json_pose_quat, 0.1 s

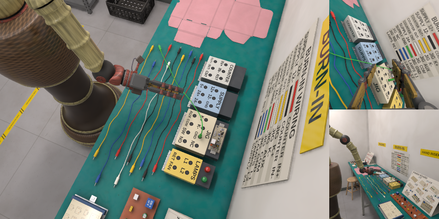R 676 -202 147, 93 -4 -36, 30 -48 82, 50. Base. Camera 711 -587 895, -8 38 -92, 99 11 -5
{"arm": {"position": [0.676, -0.202, 0.147], "rotation": [0.302, 0.715, 0.409, 0.480], "gripper": 0.050}, "base": [0.000, 0.000, 0.000]}

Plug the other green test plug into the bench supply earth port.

{"arm": {"position": [0.664, -0.162, 0.147], "rotation": [0.309, 0.635, 0.573, 0.416]}}
